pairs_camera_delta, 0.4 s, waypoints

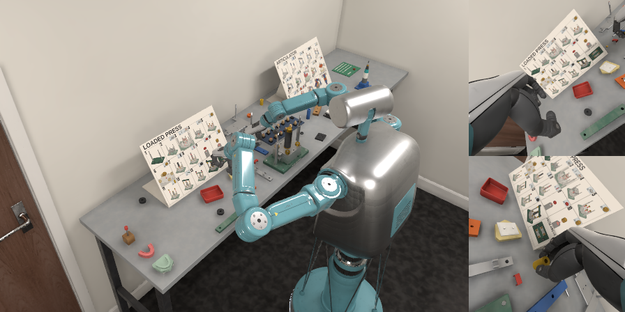R 84 -49 2053, 0 76 65, -100 -6 7, 12, tips 16 33 124, 24 60 125, 6 58 125. L -42 54 1630, 0 77 64, 75 43 -51, 20, tips 17 -23 106, 17 -71 107, 7 -44 74. Base. Camera 1388, 0 -76 -64

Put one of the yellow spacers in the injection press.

R: position x=+45 y=-53 z=-65 rotation rx=-0.1 ry=+5.7 rz=+4.1 grip=-12 thumb thumb_x=+0 thumb_y=+12 thumb_z=-3 index index_x=-1 index_y=-6 index_z=-1 middle middle_x=+0 middle_y=-6 middle_z=-2 | L: position x=+0 y=+0 z=+0 grip=-1 thumb thumb_x=+0 thumb_y=+0 thumb_z=+0 index index_x=+0 index_y=+0 index_z=+0 middle middle_x=+0 middle_y=+0 middle_z=+0 | base forward=+0 left=+0 turn_left=+0.0
